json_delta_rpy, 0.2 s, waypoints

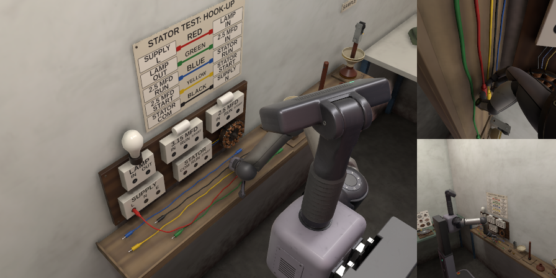R 495 -303 3, -2 -66 -75, 99 8 -10, 8, tips 15 25 90, 15 54 91, 5 36 62, -8 34 55. Base. Camera -167 515 1181, 52 -50 -70, -70 -71 -1

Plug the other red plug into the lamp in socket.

{"arm": {"position": {"x": -0.2, "y": -0.1, "z": -1.9}, "rotation": {"roll": 0.0, "pitch": 0.1, "yaw": 0.0}, "grip": 0.05, "thumb": {"thumb_x": 0.0, "thumb_y": 4.0, "thumb_z": 0.0}, "index": {"index_x": 0.0, "index_y": -4.0, "index_z": 0.0}, "middle": {"middle_x": 0.0, "middle_y": 0.1, "middle_z": 0.5}, "ring": {"ring_x": -0.1, "ring_y": 0.0, "ring_z": 0.4}}}
